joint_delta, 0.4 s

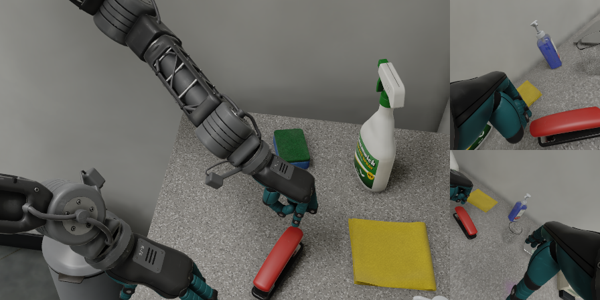R joints -22 125 2 119 71 -28 60, 515 -378 243, 0 0 -100, 100 0 0, 96, tips 15 -12 123, 21 106 124, 4 106 125, -13 107 122. L joints 56 -5 -66 54 10 -56 55, 683 -110 103, 20 -3 -98, -97 16 -20, 0, tips 21 -44 80, 18 -46 124, 6 -43 75, -10 -40 67. Torso joints 504. Camera 657 -818 1027, -10 68 -73, 99 15 0

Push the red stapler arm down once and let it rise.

L518503405471530538573500t500500500i500499501m500500500r500500500
